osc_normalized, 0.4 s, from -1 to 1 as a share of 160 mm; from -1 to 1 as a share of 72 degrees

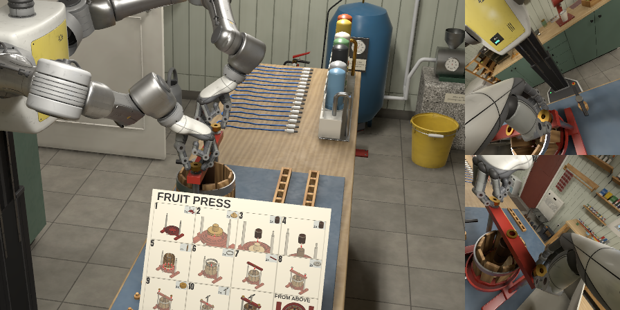R 535 -123 294, -1 0 -100, 89 45 -1, 21, tips 16 33 134, 26 69 136, 7 71 135, -11 47 60. L 537 122 293, 13 1 -99, 95 29 12, 21, tips 15 -32 134, 25 -68 135, 7 -69 134, -11 -46 60. Base. Camera 897 -1660 1110, -15 88 -45, 98 18 2

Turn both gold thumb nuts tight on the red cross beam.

[0.001, 0.005, 0.005, -0.004, -0.006, -0.436, 0.88, -0.002, -0.014, 0.009, -0.003, -0.001, 0.000, -0.003, -0.006, -0.002, 0.000, 0.000, 0.000, 0.008, -0.003, 0.004, 0.056, 0.009, -0.431, 0.88, -0.006, 0.010, 0.007, 0.003, -0.008, 0.003, 0.003, -0.007, 0.000, 0.000, 0.000, 0.000, 0.000, 0.000, 0.000]
